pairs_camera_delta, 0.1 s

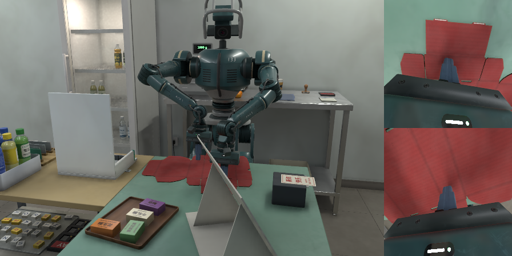R 29 134 1505, -4 99 10, -97 -6 23, 0. L 125 209 1294, -4 99 11, -97 -7 24, 0. Base. Camera 559, -1 -96 -26

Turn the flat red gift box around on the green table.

R: position x=+0 y=+3 z=+1 | L: position x=+1 y=+3 z=+2 grip=+1 | base forward=+0 left=+0 turn_left=+0.0
